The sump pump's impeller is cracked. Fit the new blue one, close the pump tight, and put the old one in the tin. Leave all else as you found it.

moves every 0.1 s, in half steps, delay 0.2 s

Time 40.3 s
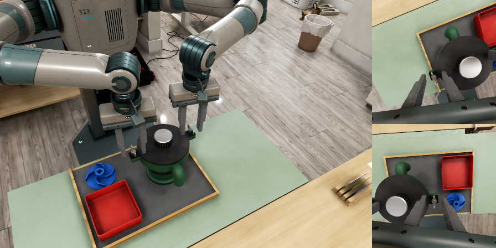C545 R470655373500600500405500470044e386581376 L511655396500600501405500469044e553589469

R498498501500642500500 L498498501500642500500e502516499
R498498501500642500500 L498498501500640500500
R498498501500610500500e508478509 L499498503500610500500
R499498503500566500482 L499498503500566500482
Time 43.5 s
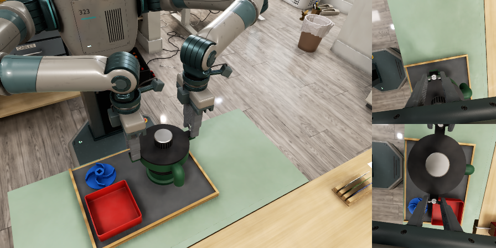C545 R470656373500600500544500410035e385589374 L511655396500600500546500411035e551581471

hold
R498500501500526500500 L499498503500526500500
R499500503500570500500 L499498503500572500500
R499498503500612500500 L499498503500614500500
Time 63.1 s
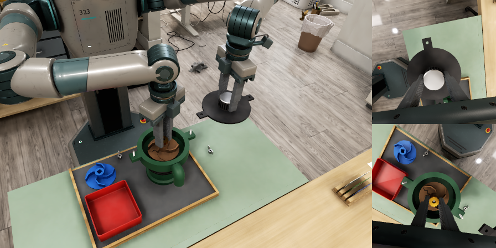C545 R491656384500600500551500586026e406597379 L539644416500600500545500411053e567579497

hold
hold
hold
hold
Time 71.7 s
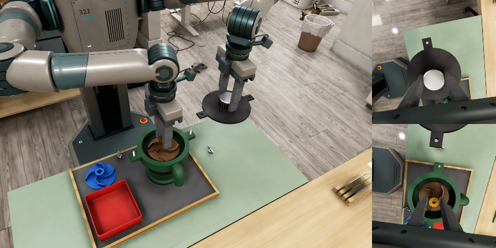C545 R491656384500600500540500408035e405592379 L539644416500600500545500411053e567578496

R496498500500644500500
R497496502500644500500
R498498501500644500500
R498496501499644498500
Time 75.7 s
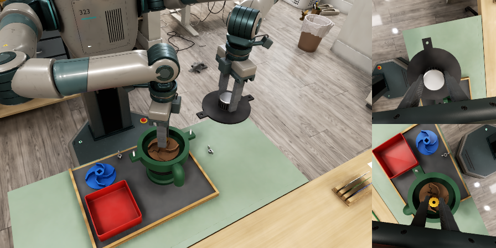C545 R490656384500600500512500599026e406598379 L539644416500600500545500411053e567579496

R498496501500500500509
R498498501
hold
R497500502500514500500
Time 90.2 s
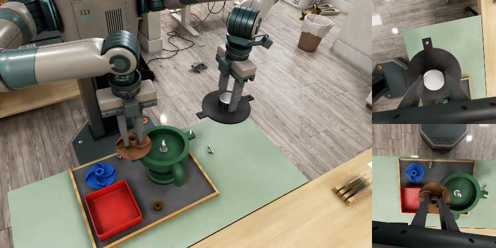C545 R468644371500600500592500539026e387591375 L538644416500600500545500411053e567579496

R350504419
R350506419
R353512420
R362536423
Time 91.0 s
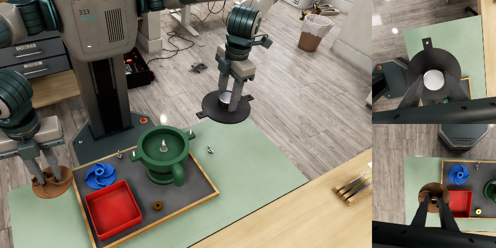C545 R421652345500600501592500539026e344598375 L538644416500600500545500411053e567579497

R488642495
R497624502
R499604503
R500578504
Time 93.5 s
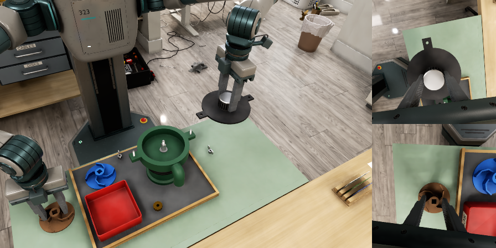C545 R416689342500600500592500539044e338616376 L538644416500600500545500411053e567579496

R555432581e532468491
R576458613e550478487
R587484628e565490485
R589498631e572502485
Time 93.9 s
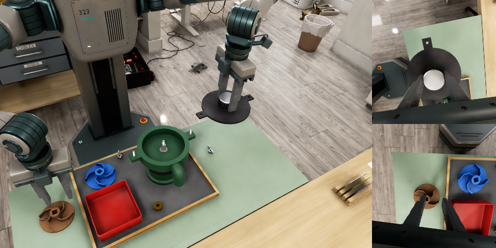C545 R422678350500600500592500539044e340611375 L538644416500600500545500411053e567579496

R580502616e574506487
R563502595e566502489
R541502566e545504494
R521500536
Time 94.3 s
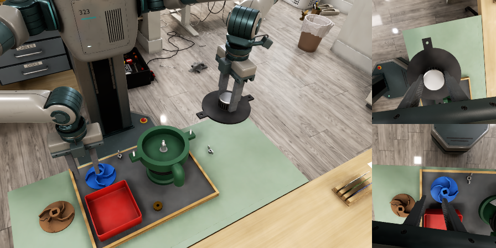C545 R437677370499600499592501539044e350610373 L538644416500600500545500411053e567579496

hold
hold
hold
R498512501
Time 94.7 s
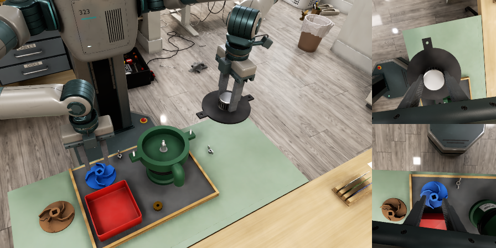C545 R441677376499600500592501539044e356610372 L538644416500600500545500411053e567579496

R500526500
R500540500
R499544498
R498542501
R497534502
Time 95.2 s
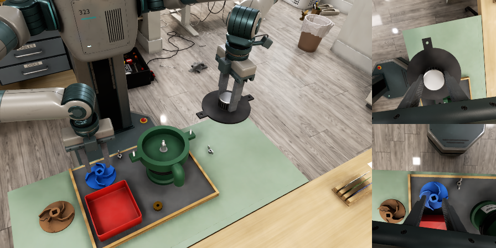C545 R441680376500600500592500539044e356612372 L538644416500600500545500411053e567579496

R498520501
R498508501500500500473
hold
hold
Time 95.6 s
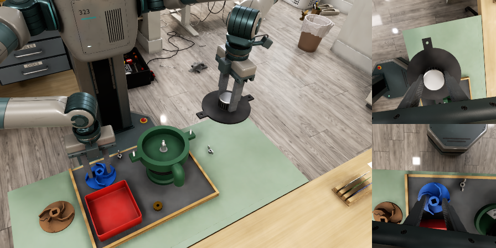C545 R441687376500600500592500539044e356616372 L538644416500600500545500411053e567579496

hold
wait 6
R497476502
R497448502
R498410501
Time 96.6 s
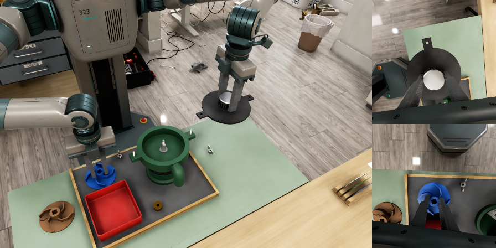C545 R441688376499600500592500539026e356616372 L538644416500600500545500411053e567579496

R499380503
R499354503500504500500e503422501
R504342502500508500500e511414503
R522344506500514500500e537414504
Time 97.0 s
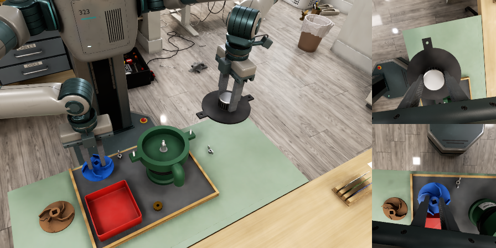C545 R440673376500600500592500539026e356610372 L538644416500600500545500411053e567579496

R550360510500520500500e565426504
R592404518500524500500e604442504
R628448524500524500500e636464506
R650486530500524500500e650480511
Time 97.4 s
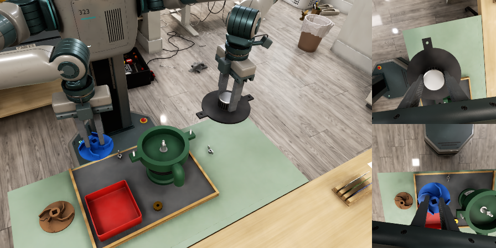C545 R445648376500600500595500531026e360596372 L538644416500600500545500411053e567579496

R657502530499524498500
R653508531499524498500
R642510528499522498500
R615508523499518498500
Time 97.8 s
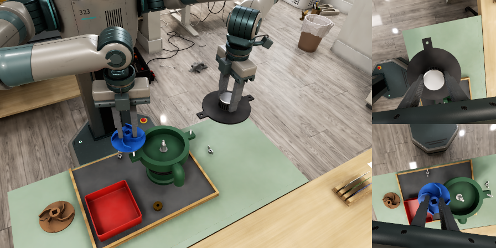C545 R470645380499600501599501517026e383590374 L539645416500600500545500411053e567579496

R586508516499514498500
R552504509
hold
R505498501499502498500
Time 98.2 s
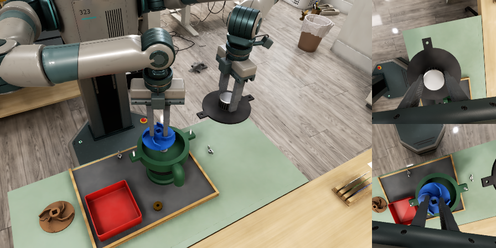C545 R489647384499600501600501507026e403590379 L539645416500600500545500411053e567579496

hold
hold
hold
R496500500
R496504500
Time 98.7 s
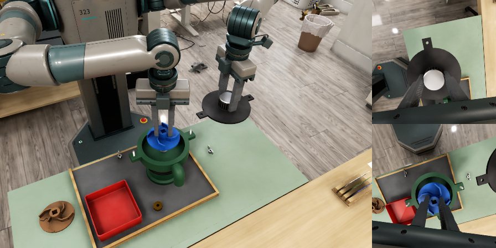C545 R491647384500600501600500505026e406590380 L538644416500600500545500411053e567579497

R495510499
R497512499
R497512499499502498500
R498512501
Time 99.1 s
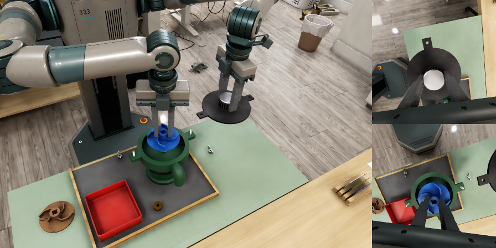C545 R490648384500600501600500505026e406591380 L539644416500600500545500411053e567579497

R496512500
R496512500500500500500
R497512499
R498512501
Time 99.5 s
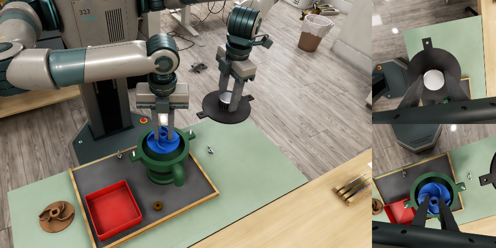C545 R491650384500600500600500505026e406592379 L539644416500600500545500411053e567579497

R498510501
R497510502
R497510502
R497512502
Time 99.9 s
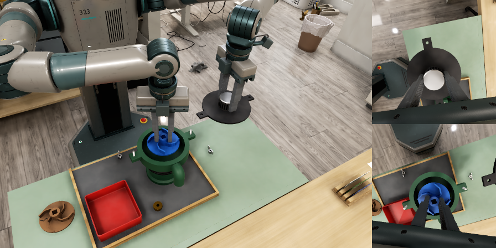C545 R490652384500600500600500505026e406594379 L539644416500600500545500411053e567579497

R498512501
R498512501
R498510501
R497510502
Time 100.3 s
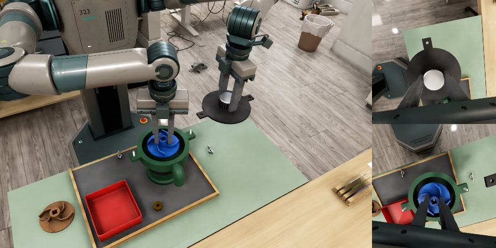C545 R490655384500600500600500505026e406595379 L539644416500600500545500411053e567579497

R497512502
R496512500
R497512499
R497512499
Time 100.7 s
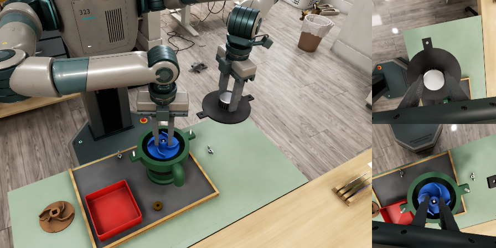C545 R490657384500600500600500505026e406596379 L539644416500600500545500411053e567579497

R498512501
R498512501
R498508501
hold
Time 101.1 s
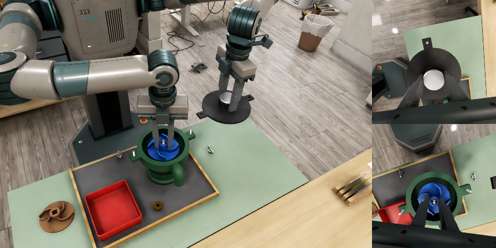C545 R490660384500600500600500505026e406598378 L539644416500600500545500411053e567579497

hold
R497502502500500500516
hold
hold
hold
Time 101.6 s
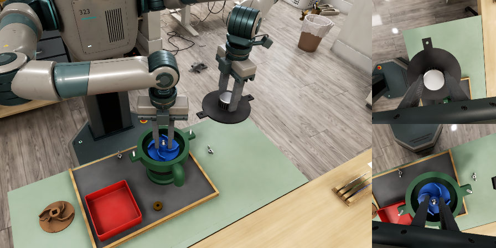C545 R491660384500600500600500505032e406598378 L539644416500600500545500411053e567579496

R497486499
R497464499
R497442488500496500500
R496430465500488500500
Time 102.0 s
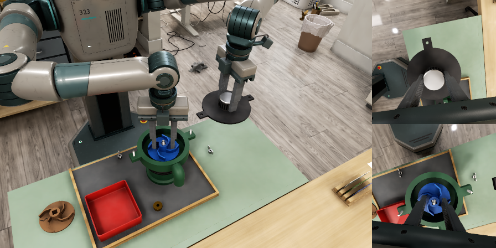C545 R490660384500600500600500505042e406598378 L539644416500600500545500411053e567579496

R492440428500478500500
R490462388500470500500
R487494359499464498500
R485522349499460498500
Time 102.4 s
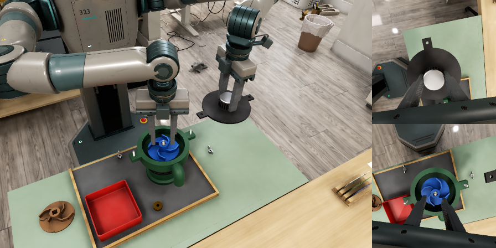C545 R490652381499600500600500509042e406593379 L539644416500600500545500411053e567579497

R487560371499462498500
R491602415497466499500
R494628459497476499500
R496632486
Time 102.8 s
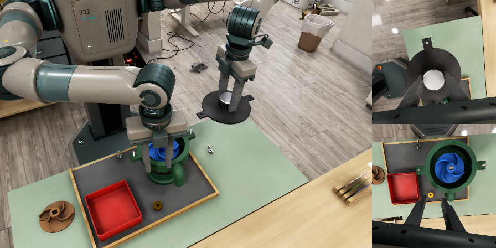C545 R488653356500600501595500531042e407596379 L539644416500600500545500411053e567579497

R496614498
R497588502
R497558502
R498530501
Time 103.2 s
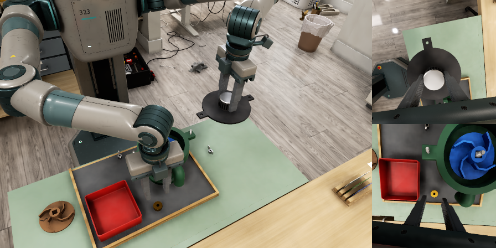C545 R488673350500600501591500541042e407607378 L539644416500600500545500411053e567579497

hold
hold
hold
R498510501
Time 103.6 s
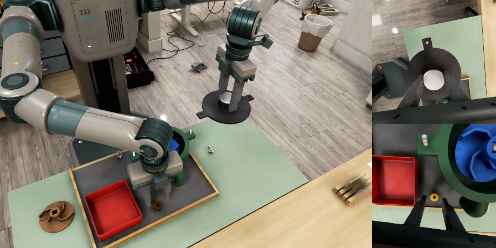C545 R488681350500600500591500541042e407611378 L539644416500600500545500411053e567579497

R498526501
R498540501
R498546501
R498540501
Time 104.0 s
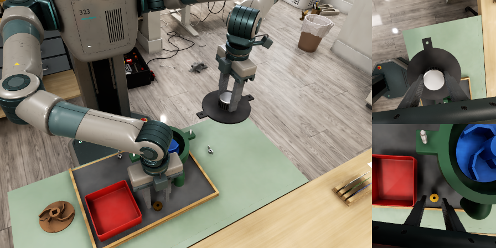C545 R488684350500600500591500541042e407612378 L539644416500600500545500411053e567579497

R499532503
R499518503
R499508503500500500475
hold
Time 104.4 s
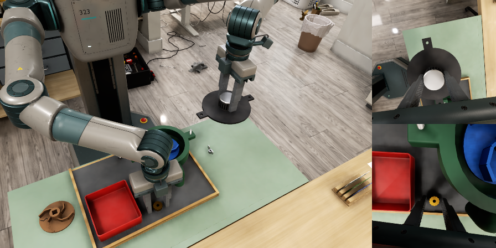C545 R488690350500600500591500541042e408616379 L539644416500600500545500411053e567579497

hold
hold
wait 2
R497476502
R497448502
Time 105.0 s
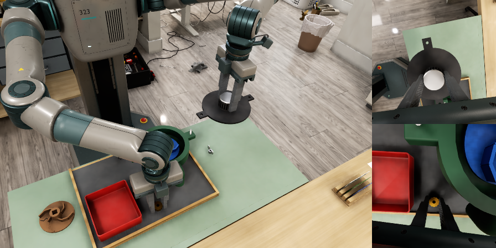C545 R488691350500600500591500541026e408617379 L539644416500600500545500411053e567579497

R496408500
R498378501
R498354501
R498344504500494500500
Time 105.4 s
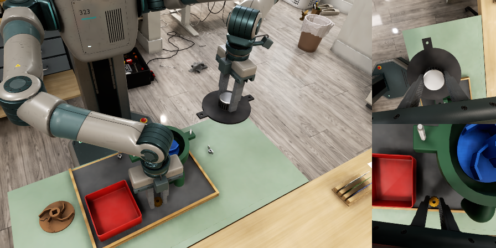C545 R488682350500600500591500541026e407613378 L539644416500600500545500411053e567579497

R498344520500462500500
R499358542500426500500
R502404582500398500500
R503454619501386502500
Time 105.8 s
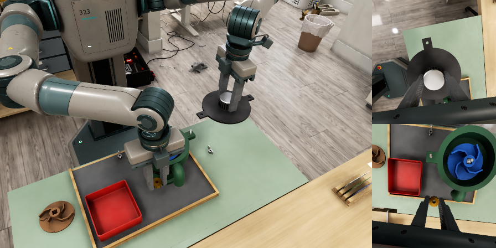C545 R488660351500600500589500546026e408600379 L539644416500600500545500411053e567579497

R503496640501386502500
R502510638501394502500e502506499
R501514616503414501500e500508500
R501512588503434501500
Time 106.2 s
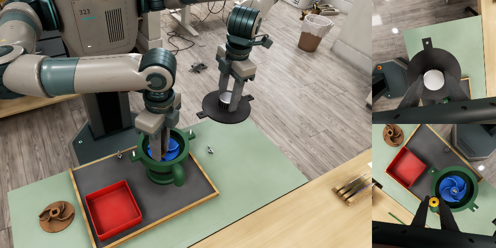C545 R490649370500600499539501592026e406594379 L539644416500600500545500411053e567579497

R499508554502462499500
hold
R498500508500494500500
hold
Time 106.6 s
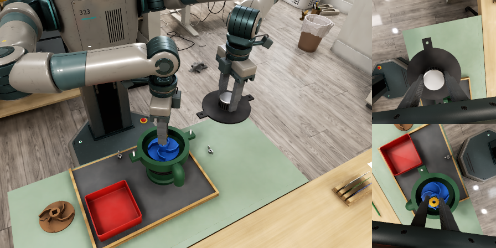C545 R490651384500600500504500600026e406595379 L539644416500600500545500411053e567579497

hold
hold
R498500501
R499504503
R499508503
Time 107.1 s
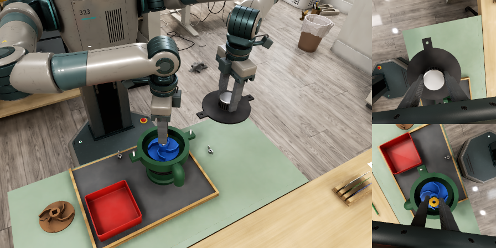C545 R490651384499600500503500600026e406595379 L539644416500600500545500411053e567579496

R499508503
R498510501
R498510501
R497510502
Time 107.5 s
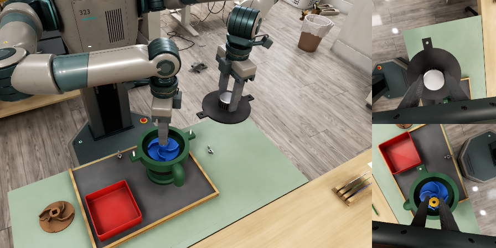C545 R491653384499600500503500600026e407595379 L539644416500600500545500411053e567579497

R497510502
R497510502
R498510501
R498506501
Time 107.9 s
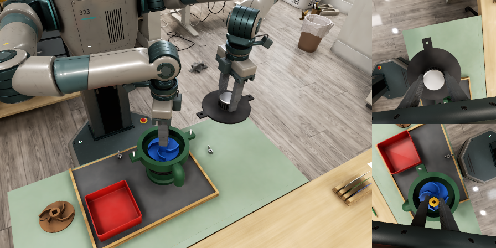C545 R491655384499600500503500600026e407597379 L539644416500600500545500411053e567579497

hold
hold
hold
R498504501500548500500
R498504501499596498500e497478502
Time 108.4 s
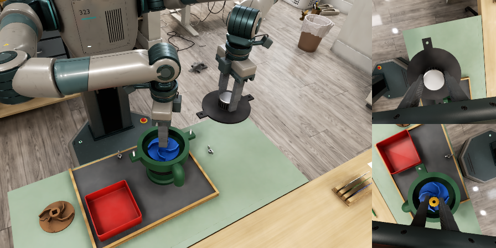C545 R491656384499600500503500600026e407597379 L538644416500600500545500411053e567579497

R498504501499632498500
R497504502499644498500e498468504
R497504502500648500500
R498504504500650500500
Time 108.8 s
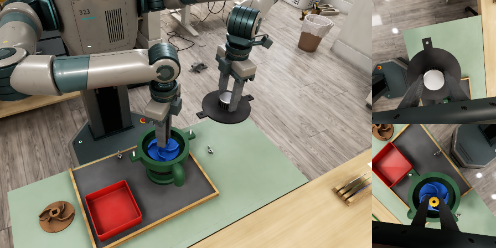C545 R491656384500600500542500591026e406595379 L538644416500600500545500411053e567579496

R498504504500652500500
R499504503500652500500
R499504503500650500500
R499504503500650500500
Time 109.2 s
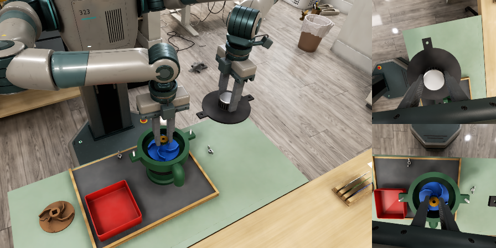C545 R491656384500600500596500528026e406591380 L538644416500600500545500411053e567579496

R499504503500650500500e500482504
R499504503500650500500
R499504503500650500500
R499504503500652500500
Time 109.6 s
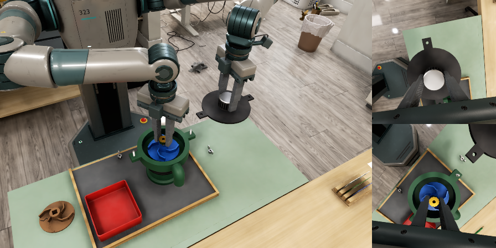C545 R490656384500600500589500455026e405589380 L538644416500600500545500411053e567579496

R499504503500652500500
R501504502500652500500
R501504502500650500500
R501504502500650500500e508478509
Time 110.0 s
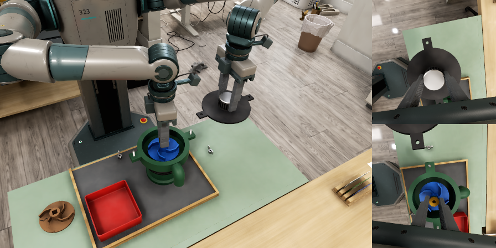C545 R490656384500600500514500401026e405585381 L538644416500600500545500411053e567579496

R501504502500650500500
R501504502500650500500
R500504500500650500500
R500504500500650500500
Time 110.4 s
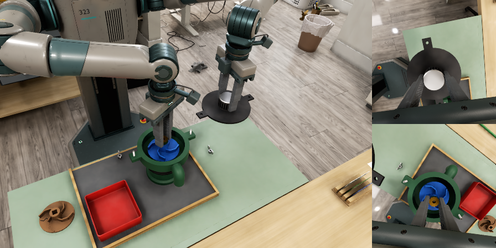C545 R490656384500600500434500425026e406581382 L538644416500600500545500411053e567579496

R500504500498652501500
R500504500498652501500
R498504501498652501500e512470516
R498504501500652500500
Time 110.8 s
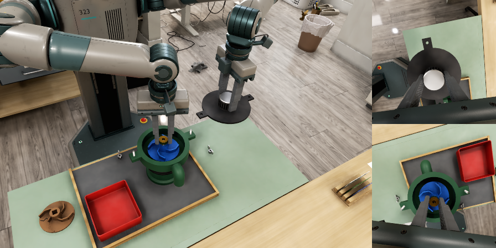C545 R491656384500600500400500500026e406576384 L538644416500600500545500411053e567579496

R498504501500652500500
R498504501500616500500
R498504501500568500500
R498504501500528500500
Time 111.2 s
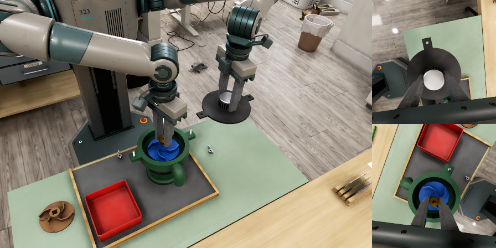C545 R491656384500600500427500569026e407571386 L539644416500600500545500411053e567579496

hold
hold
hold
R498498501
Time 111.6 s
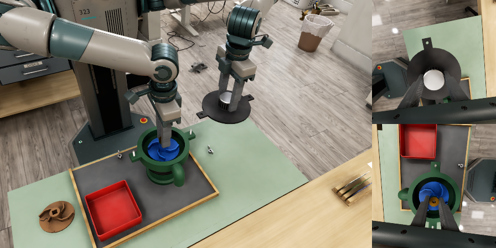C545 R491656384500600500460500592026e408569387 L539644416500600500545500411053e567579496

hold
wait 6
R497498502500500500510
R497498502500500500509
R497498502500494500500
